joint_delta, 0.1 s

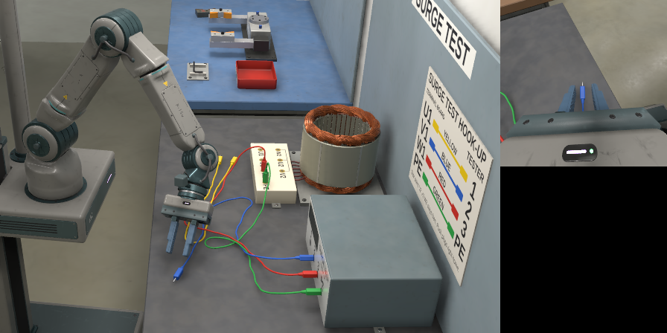R joints 14 28 -6 118 -66 48 -46, 446 -299 65, -12 -71 -69, -99 17 0, 30. Torso joints 481. Base. Camera 676 -1637 1115, -5 85 -52, 100 8 5

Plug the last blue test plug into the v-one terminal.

R499524497490498497517500 B500500500
